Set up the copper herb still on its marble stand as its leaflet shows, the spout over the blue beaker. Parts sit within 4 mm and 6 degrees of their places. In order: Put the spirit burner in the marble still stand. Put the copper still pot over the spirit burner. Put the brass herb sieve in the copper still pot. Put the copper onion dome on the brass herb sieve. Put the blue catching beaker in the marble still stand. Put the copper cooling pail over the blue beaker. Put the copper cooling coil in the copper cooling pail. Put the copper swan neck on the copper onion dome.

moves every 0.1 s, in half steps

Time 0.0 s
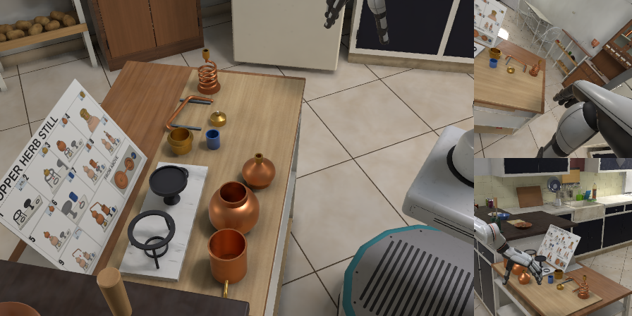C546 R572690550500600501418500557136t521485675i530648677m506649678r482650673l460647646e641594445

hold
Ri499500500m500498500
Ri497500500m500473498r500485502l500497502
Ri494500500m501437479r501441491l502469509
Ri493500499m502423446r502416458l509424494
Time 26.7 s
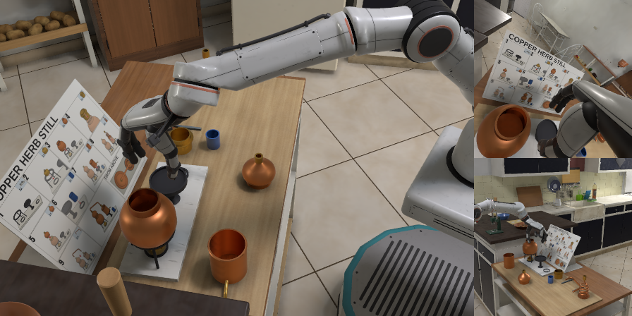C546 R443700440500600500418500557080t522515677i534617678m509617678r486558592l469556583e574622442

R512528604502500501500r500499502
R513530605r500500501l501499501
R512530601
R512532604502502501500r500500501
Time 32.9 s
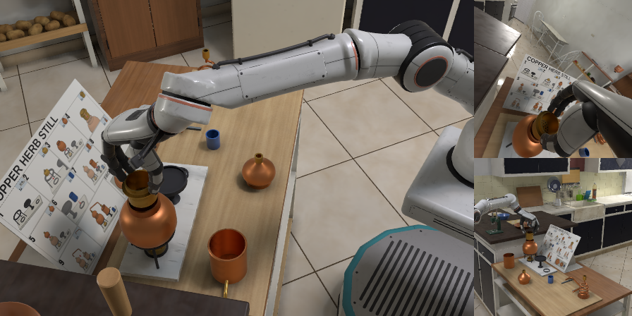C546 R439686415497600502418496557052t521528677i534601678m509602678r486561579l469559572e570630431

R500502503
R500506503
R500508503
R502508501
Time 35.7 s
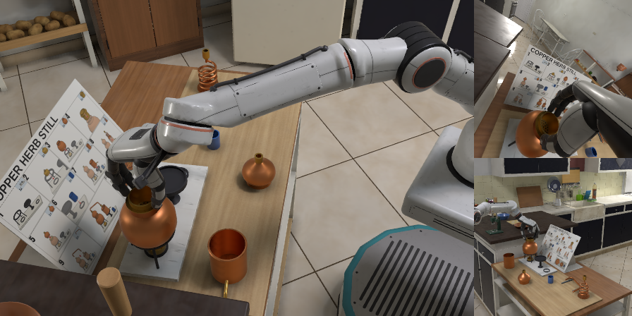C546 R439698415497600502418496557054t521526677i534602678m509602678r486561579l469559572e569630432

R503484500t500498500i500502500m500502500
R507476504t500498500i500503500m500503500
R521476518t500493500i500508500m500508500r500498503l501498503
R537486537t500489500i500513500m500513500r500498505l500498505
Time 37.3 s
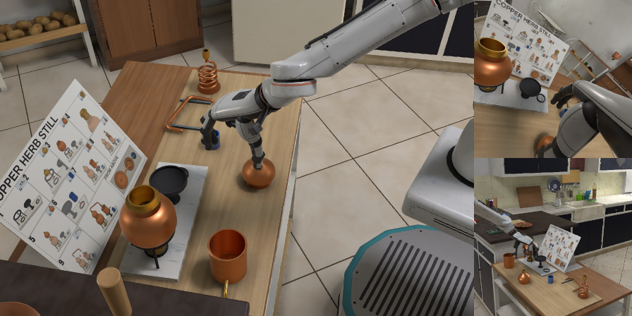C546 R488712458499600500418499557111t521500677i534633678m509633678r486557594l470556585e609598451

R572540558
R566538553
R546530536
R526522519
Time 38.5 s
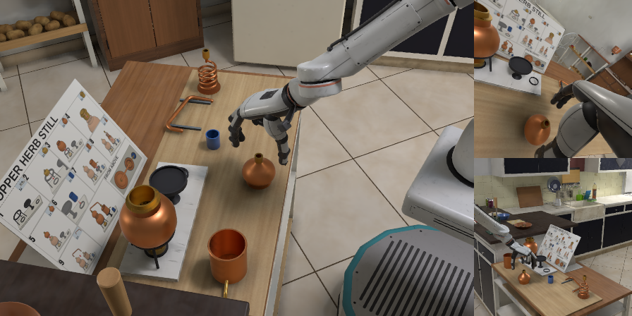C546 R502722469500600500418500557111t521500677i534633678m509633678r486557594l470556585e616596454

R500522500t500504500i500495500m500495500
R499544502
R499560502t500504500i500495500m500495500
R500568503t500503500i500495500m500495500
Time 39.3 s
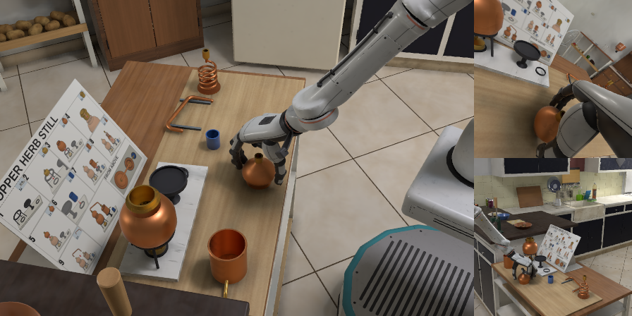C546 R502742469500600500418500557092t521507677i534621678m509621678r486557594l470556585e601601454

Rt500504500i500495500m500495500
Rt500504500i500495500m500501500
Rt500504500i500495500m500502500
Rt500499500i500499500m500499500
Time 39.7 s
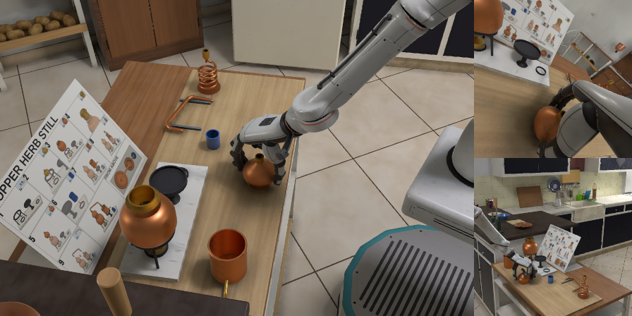C546 R502743470500600500418500557085t521511677i534616678m509620678r486557594l470556585e601602454

Rt500505500i499497500m500495499r500500498l500500499
Rt501511500i499495500m500492499r500500496l500500496
Rt501516500i499493500m500492499r500500496l501500496
R503496500t501515499i500493499r500500496l501501496
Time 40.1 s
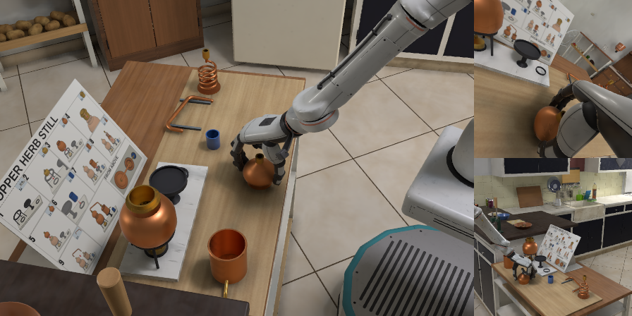C546 R502743470500600500418500557082t521512677i533615678m509616678r486557590l470556581e601602454

R502484501t501516499i500492499m500492499r500500496l501501496
R498470499r500500496
R486450488t500515499r500501496l501501497
R472434477r500501496l500501497
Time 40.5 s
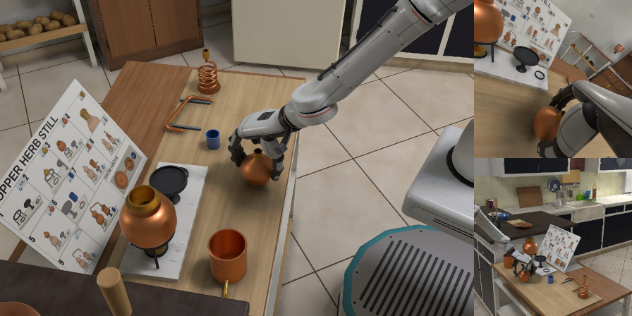C546 R499735468499600500418499557081t521513677i534615678m509616678r486557585l470557577e604600454

R460418467
R453416460r500501496l500501497
R446412455
R445416454
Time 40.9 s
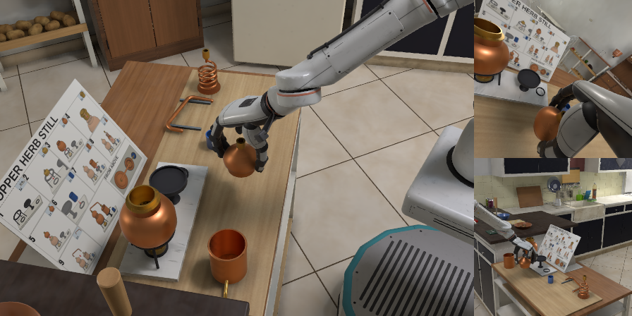C546 R489717459500600501418499557081t521512677i534615678m509616678r486558581l470559574e607599452

R445420454r499502498l500501498
R443420450
R440422447500498500500
R439428446
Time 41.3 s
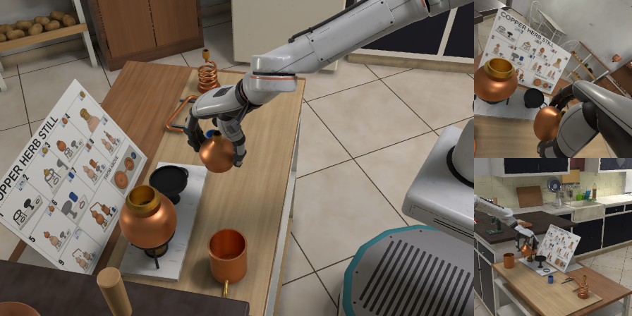C546 R477703449500600501418500557081t521512677i534615678m509616678r486560579l469560572e603601449

R437434444
R432438441
R431446436
R426454433
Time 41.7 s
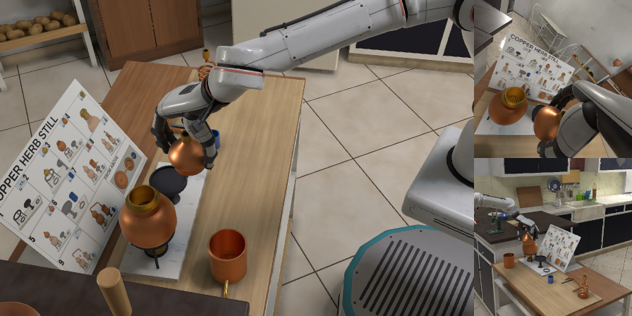C546 R461689434501600501418500557081t521512677i534615678m509616678r486560579l469560572e592607443

R426468433
R425478431
R431492436
R437502442
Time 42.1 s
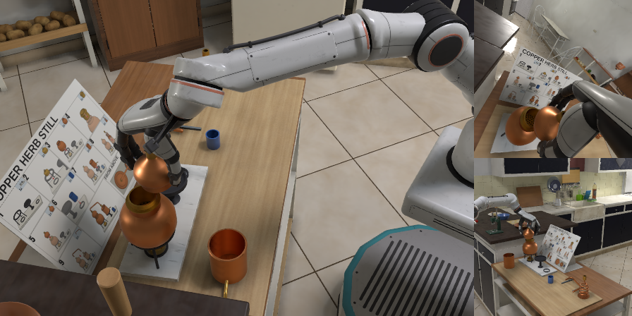C546 R445686420501600501418501557081t521512677i534615678m509616678r486560579l469560572e575622435

R454508459
R472510474
R491506489
R498498499
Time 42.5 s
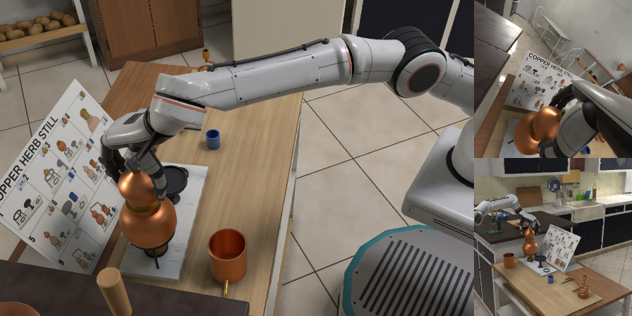C546 R439689415500600501418500557081t521513677i534615678m509616678r486560579l469560572e568633431

hold
hold
hold
R502498501
R500500503500500500500
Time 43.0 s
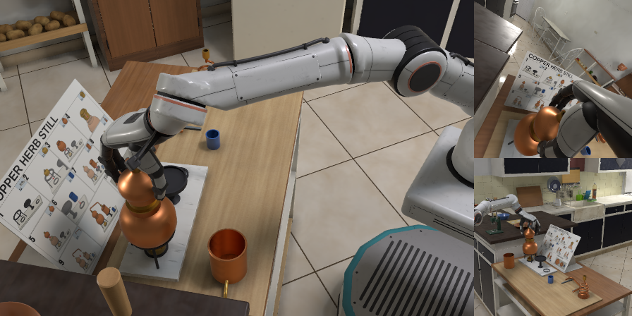C546 R439688415500600501418500557081t521513677i534615678m509616678r486560579l469560572e568632431

R500504503501500498500
R500506503
R500506500
R502506501
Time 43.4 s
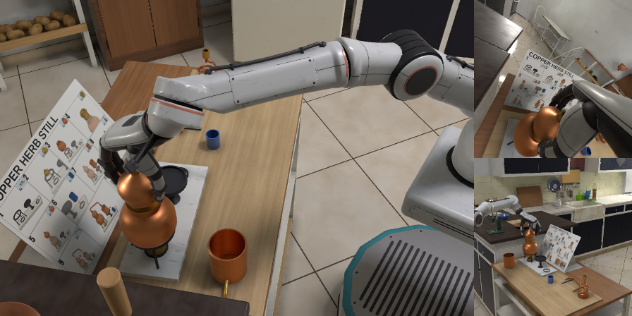C546 R438690415501600501418500557081t521513677i534615678m509616678r486560579l469560572e567634431

R504508501
R504506501
R503504500
R503504500
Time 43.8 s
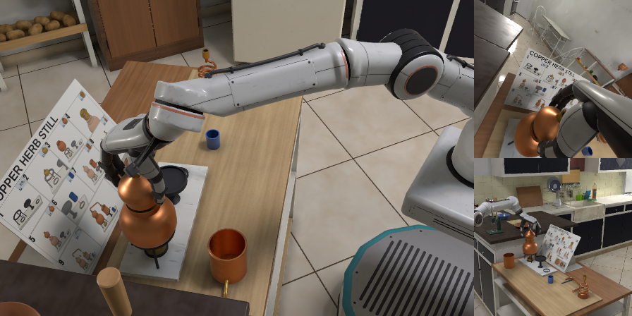C546 R438693415501600501418500557081t521513677i534615678m509616678r486560579l469560572e567634431

R504506501
R504502501
hold
R503500500
hold
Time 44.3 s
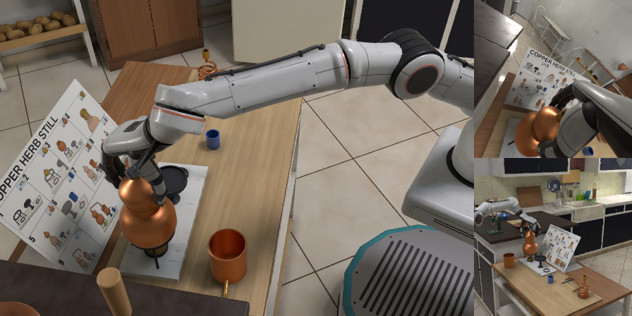C546 R438694415501600501418500557081t521512677i534615678m509616678r486560579l469560572e567634431

hold
Rt501511500i499495500m500495499r500501500
R503498500t500503500i500498500m500498500
Rt500499500i500501500m500501500r500499500
R504496501t500499500i500501500m500501500r500499500
R504490501t500498500i500502500m500502500
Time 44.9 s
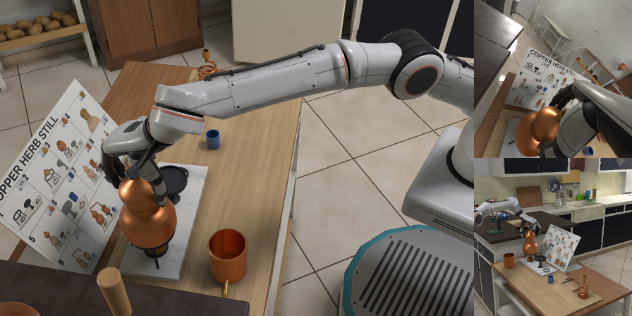C546 R438694415501600501418500557085t521510677i534616678m509618678r486559580l469559572e567634431

R504482501t500498500i500503500m500502500
R502470501t500494500i500509500m500508500r500499502l500499502
R502460501t500494500i500509500m500509500r500499505l500499504
R504466501t500497500m500506500l501497508
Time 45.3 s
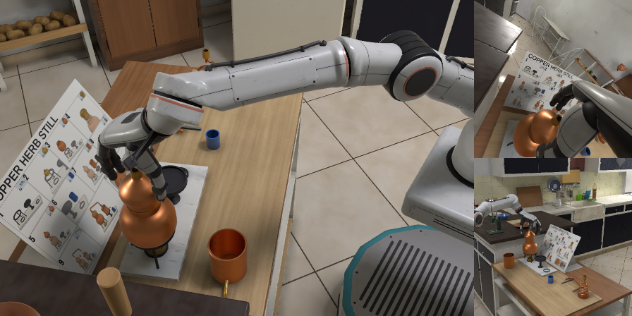C546 R438687415500600501418500557100t521505677i534625678m509626678r486558583l469558575e566634431

R504476501t500501500m500502500r500499509l501499506
Rl500499503
Rr500500505l500500502
Rr500500503l500500502
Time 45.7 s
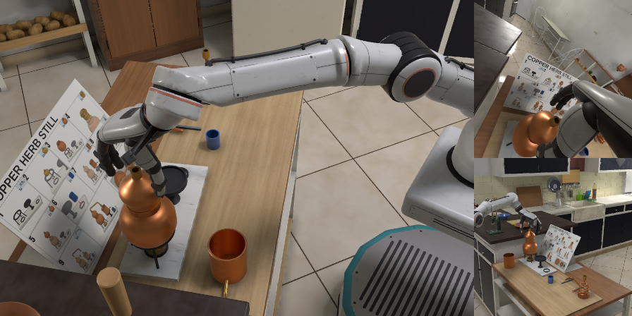C546 R438686415501600501418500557099t521506677i534626678m509626678r486558591l469557580e566635431

Rr500500503l501500502
Rl501500502
Rl501500502
R506492505t500505500i500494500m500494500l501499503
R510486516t500511500i500489500m500489500
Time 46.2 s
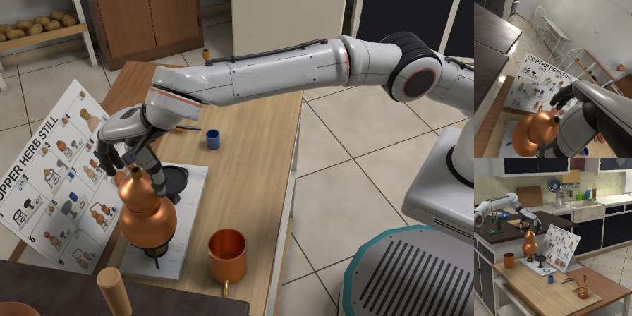C546 R438685415501600501418500557097t521507677i534625678m509625678r486558593l470556584e566635431

R518482538t500512500i500488500m500488500
R528486566501500498500t500511500i500488500m500488500
R538494589t500510500i500495500m500495500
R541504600501500498500t500502500i500495500m500495500
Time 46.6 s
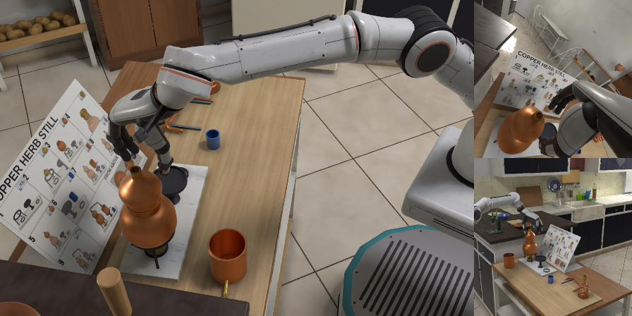C546 R443684428502600502418500557068t521521677i534610678m509611678r486557593l470556585e573624438

R541514600t500502500i500497500m500497500
R541524600503500500500t500499500i499499500m500499500
R540532596504502498500t500505500i499498500m500498500r500500499l500500499
R540540596t500502500i500499500m500499500r500499500l500499500
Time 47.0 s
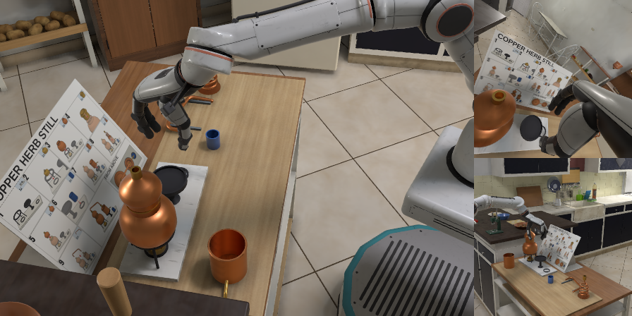C546 R451689450502600504418500557064t521523677i533608678m509608678r486557593l470556585e582613447

R535546592503500497500t500503500i500498500m500498500
R535550592504500498500r500500501
R536554591504500498500
R536556585504500498500l500501500
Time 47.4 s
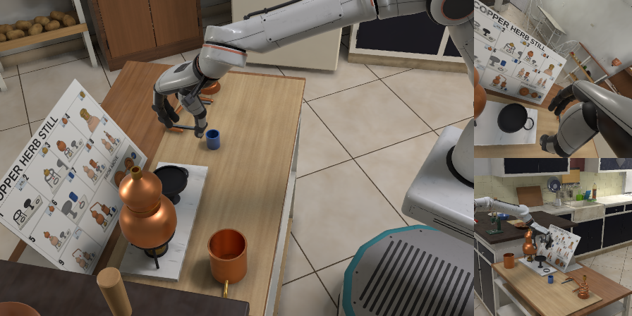C546 R459700470504600505417500556059t521526677i533607678m509607678r486557594l470555585e587610453

R533560582i500501500m500501500
R531564581504502498500
R531568578
R531572578
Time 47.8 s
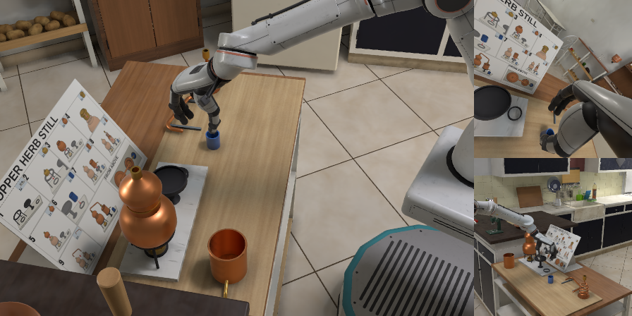C546 R465715488506600507418501557060t521526677i533607678m509607678r486557594l470556585e587610459

R530572573503500500500
R527570564
R520560548503500500500
R512542529
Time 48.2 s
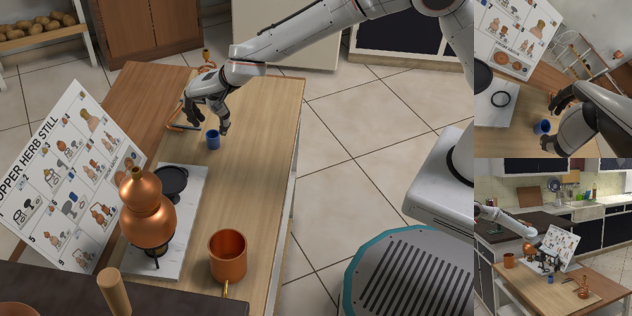C546 R470730502506599508418501557060t521526677i533607678m509608678r486557594l470556585e584613465

R508524512
hold
R502498501
hold
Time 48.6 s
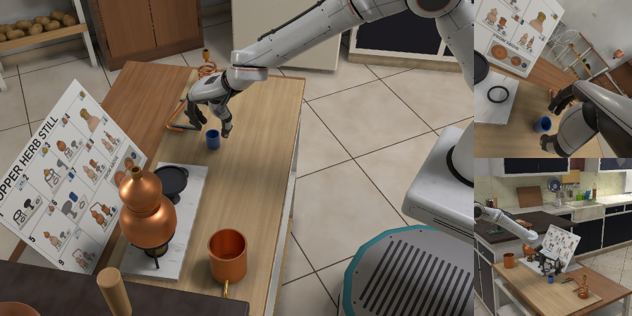C546 R471733503506599509418500557060t521526677i533607678m509608678r486557594l470556585e583614465

hold
R502512501t500505500i500495500m500495500
R500528500500502500500
R500536500t500505500i500495500m500495500
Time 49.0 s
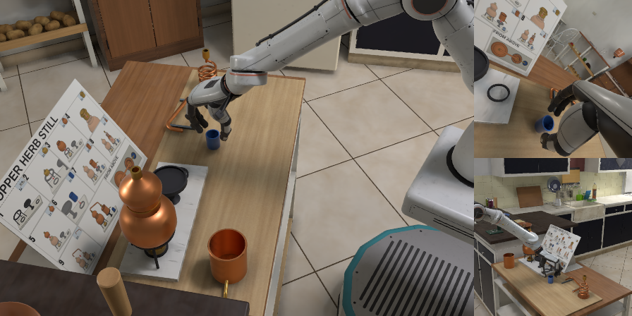C546 R470738503507599509418501557051t521530677i533603678m509603678r486557594l470556585e581615466

R500530500t500504500i500495500m500495500
R503516500t500504500i500495500m500495500
Rt500504500i500495500m500495500
Rt500505500i500495500m500495500
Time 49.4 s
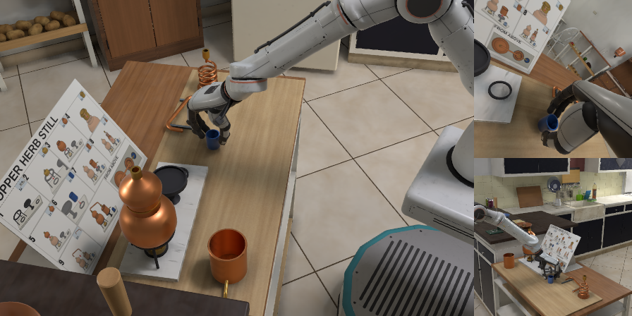C546 R470741503507599509418500557042t521534677i533598678m509598678r486557594l470556585e579617466

Rt500505500i500495500m500495500
Rt500505500i500495500m500495500
Rt500505500i500495500m500495500
Rt500502499i500499499m500499499
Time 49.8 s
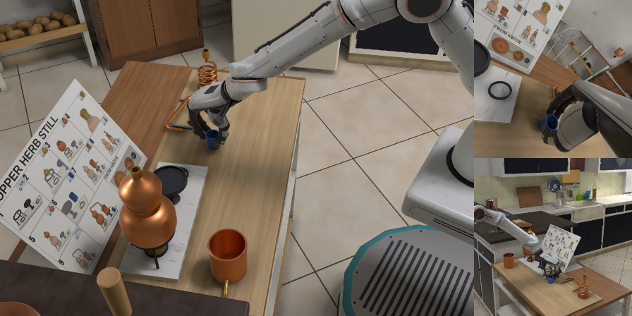C546 R470741503506599509418500557034t521537677i534593678m509593679r486557594l470556585e579617466

Rt500506498i500498499m500498498r500500498l501500498
Rt501510497i499497499m500496498r500500496l501500496
Rt501511498i499496499r500500496
Ri499495499r500500496l501501496
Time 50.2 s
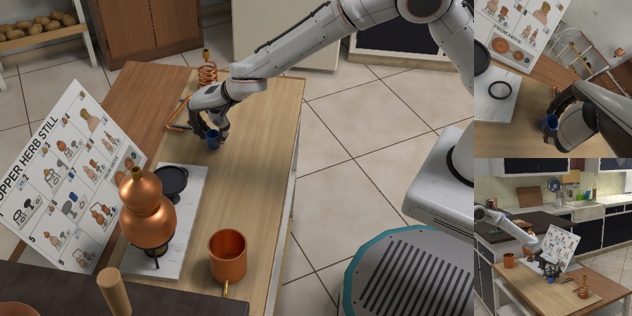C546 R470741503506599509418500557033t522539676i533593678m509593678r486557591l470556581e579617466

Rr499500496l501501496
Rm500495498r499500496
R503486500r500501496l500501497
R500474497r500501496l500501497
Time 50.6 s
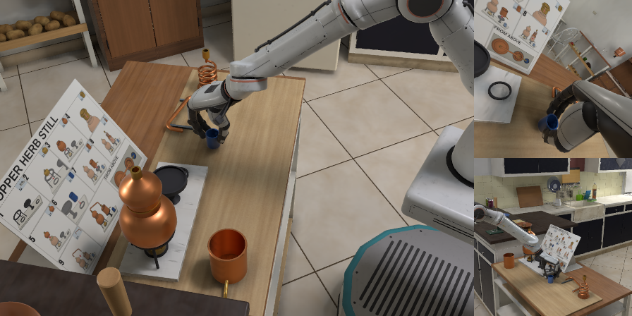C546 R470739503506599509418500557032t522539677i533593678m509593678r486557585l470557577e580616466

R484466481500494500500
R470466461500486500500r500501496l500501497
R455462441500476500500
R450460429500470500500
